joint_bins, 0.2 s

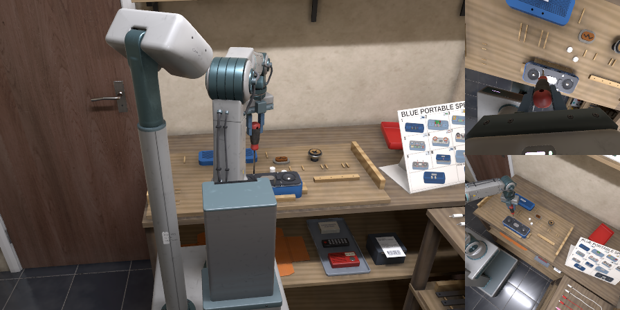R joints 8 0 -10 107 1 75 141, 420 -116 256, -2 2 -100, 35 -94 -3, 31. Torso joints 412. Base. Camera -734 58 820, 87 -7 -49, -10 -99 -2

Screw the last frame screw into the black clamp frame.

128 128 128 128 128 128 129 0 128 128 128 128
